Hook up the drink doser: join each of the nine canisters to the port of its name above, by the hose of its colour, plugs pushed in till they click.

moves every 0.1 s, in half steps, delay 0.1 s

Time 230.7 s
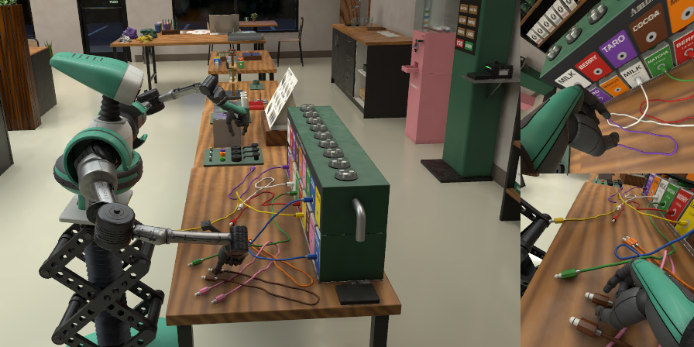C521 R467715610456588515527497596014t515527624i515567625m506543574r490540566l478539560e407653561 L477655769500600499402500478013t515473624i515433625m507457574r490459566l479461560e385631809

R500514500
R499510502
Rt499504500i500496500
hold
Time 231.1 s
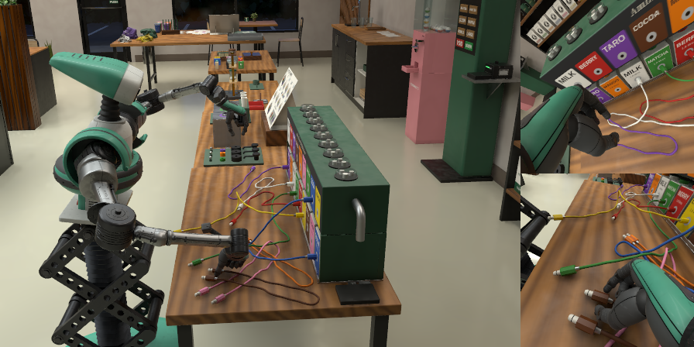C521 R467716610456589515527497596013t517527624i515566625m506543574r490540566l478539560e407654561 L477655769500600499402500478013t515473624i515433625m507457574r490459566l479461560e385631809

Ri500495500
Rt498505500i500495500
Rt498505500i500495500
Rt498506500i501495500
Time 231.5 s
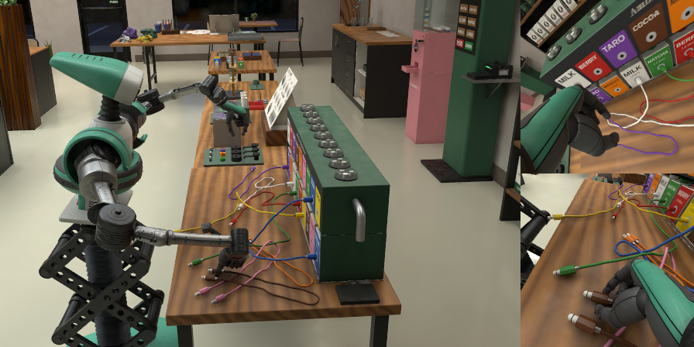C521 R467716610456589514527498596008t517529625i515560626m506543574r490540566l478539560e407654561 L477655769500600499402500478013t515473624i515433625m507457574r490459566l479461560e385631809

Rt498506500i501495500
Rt498506498i501494498
Rt499517494i503482493m500500498r500500498l501501498
Rt500528488i505473486m500500497r500500497
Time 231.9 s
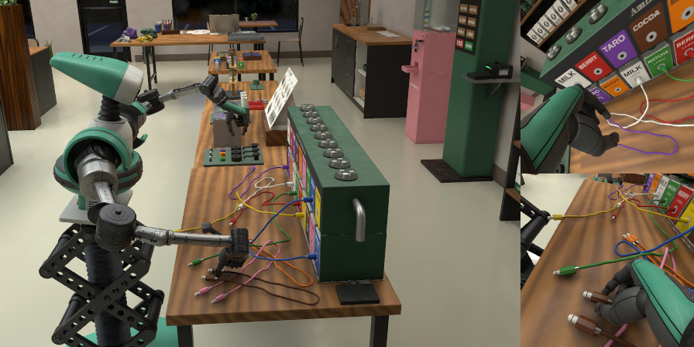C521 R467716610456589514527498596005t518531625i516558625m506544574r490540566l479539559e407654561 L477655769500600499402500478013t515473624i515433625m507457574r490459566l479461560e385631809

Rt501531486i506472485l501500497
Rt501531487i505472486m500500497r500500497l501500497
Rm500500497r500500497
Rm500500497r500500497l500500498
Ri506471485m500500497r500500497l500500498
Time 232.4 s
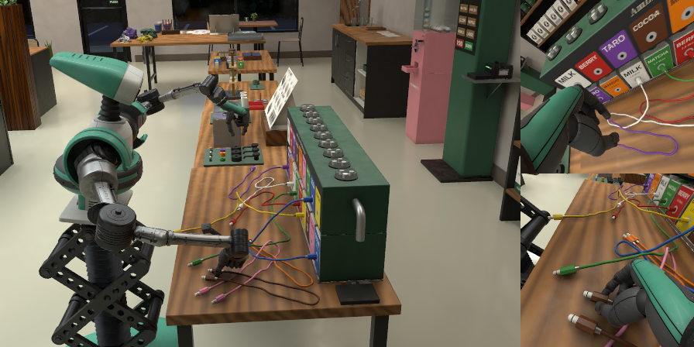C521 R467716610456589515527497596003t518533624i516558625m507544569r490540562l479539555e407654561 L477655769500600499402500478013t515473624i515433625m507457574r490459566l479461560e385631809

hold
Rm500500497r500501497l500501498
hold
hold
R496482507m500500497r500501498l500501498e497486495
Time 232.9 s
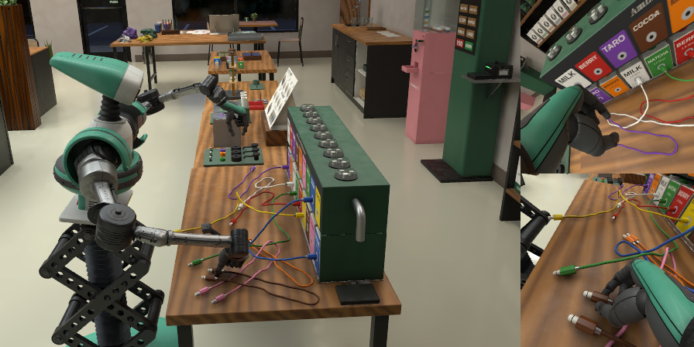C521 R467716610456589515527497596003t518533624i516558625m507544566r490541558l479540553e407654561 L477655769500600499402500478013t515473624i515433625m507457574r490459566l479461560e385631809

R494454516502506501500
R489432535499526502500t500527489i505474487m500501498
R482428556497548503500t499519494i503481493m500501498r499501499l500501499
R478430570497560503500t499515495i503485494 L497498500
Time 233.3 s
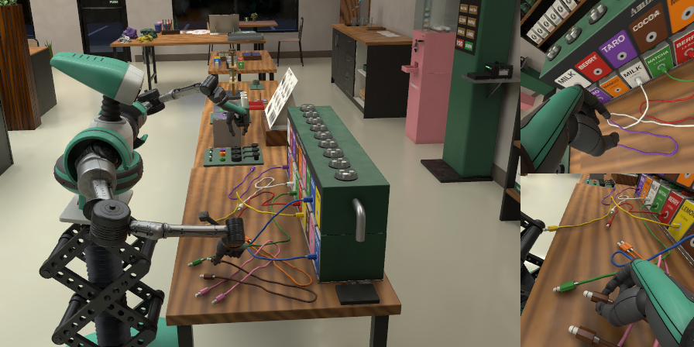C521 R465705617458588520542499591004t517532624i516558625m507545563r490541556l478541551e401647557 L477655769500600500402500478013t515473624i515433625m507457574r490459566l479461560e385631809

R480434574499564504500t500518494i503482493r500502499
R484442575499566504500t501521492i504478490
R488448574499566504500t502524491i505475489m500500501r500501500
R494456570501564506500t502527489i505473487
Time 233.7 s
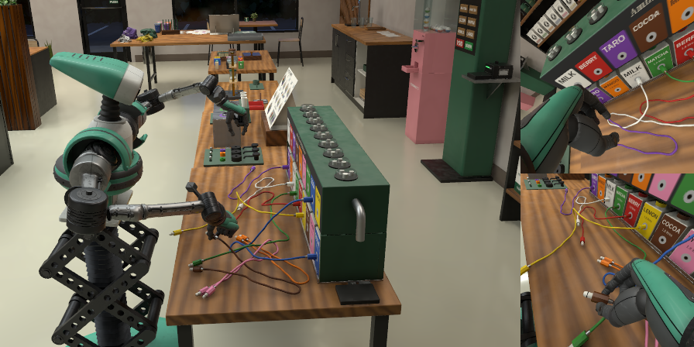C521 R462694632468588535577503564004t516532624i518558626m507545562r490543555l478542550e391637554 L477655769500600500402500478013t515473624i515433625m507457574r490459566l479461560e385631809

R496460567501562506500t503530487i504470484
R500468562501564506500i506471485
R504472561502564507500
R511480556502566507500
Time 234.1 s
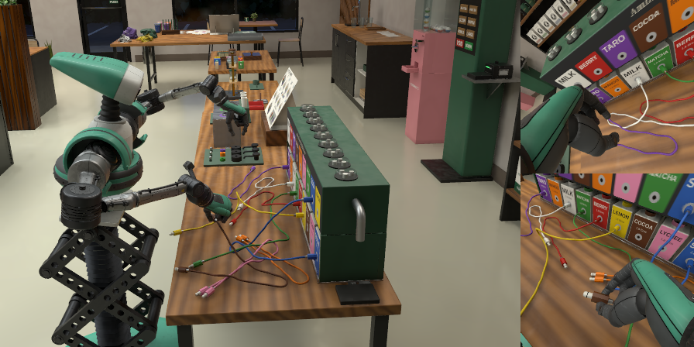C521 R463686647484587547598507520004t517533624i516558625m507545563r490543556l478542550e391636554 L477655769500600500402500478013t515473624i515433625m507457574r490459566l479461560e385631809

R518486551503566505500
R527494543503568505500e572556529
R532500537503568505500
R538504532503566505500
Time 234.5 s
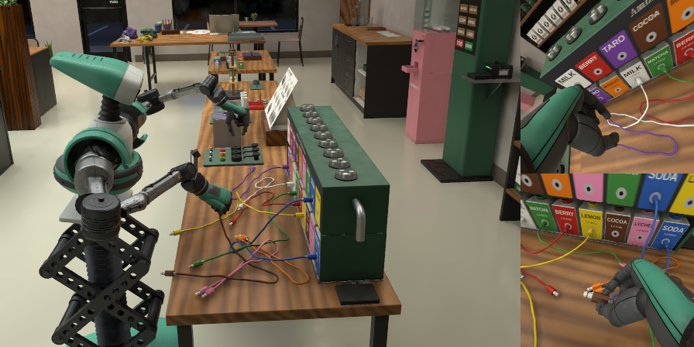C521 R468685655501586551597511480004t517533624i516558625m507545563r490543556l478542550e405647558 L477655769500600500402500478013t515473624i515433625m507457574r490459566l479461560e385631809

R542510527503566505500
R550516521503566505500
R554522516503566505500
R561526511505566504500
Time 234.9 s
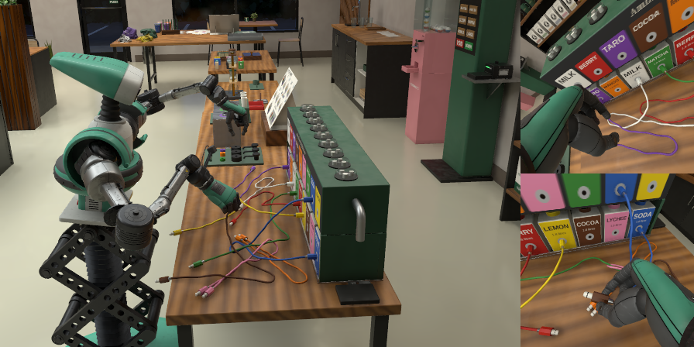C521 R478688659521585549579515440004t516533624i516558625m507545563r490543556l478542550e421660572 L477655769500600500402500478013t515473624i515433625m507457574r490459566l479461560e385631809

R565530510505566504500e562540582
R571534505505566504500e556532583
R577534501503566503500e549528585
R584536499504566501500e542524587
